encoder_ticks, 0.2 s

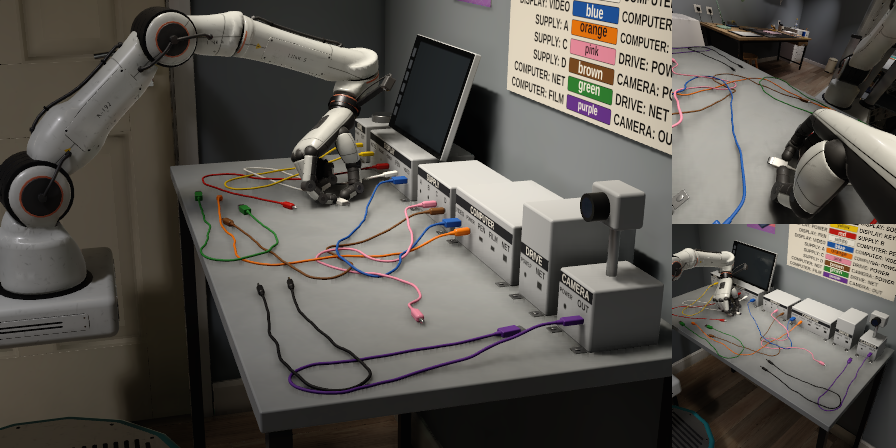R joints -14 39 69 -73 135 132, 617 6 797, 15 -35 -92, -94 -34 -3, 0, tips 25 50 154, 26 82 156, 9 62 93, -14 58 83, -30 58 75. Torso joints 290. Base. Camera 182 -1694 1327, 23 92 -31, 97 -25 -1
1888,2496,2836,1223,3584,3556,0,25,50,154,26,82,156,9,62,93,-14,58,83,-30,58,75,290,0,0,2048

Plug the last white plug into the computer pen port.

1906,2483,2828,1182,3621,3515,0,27,69,144,29,63,146,9,63,90,-15,59,80,-30,58,73,289,0,0,2048
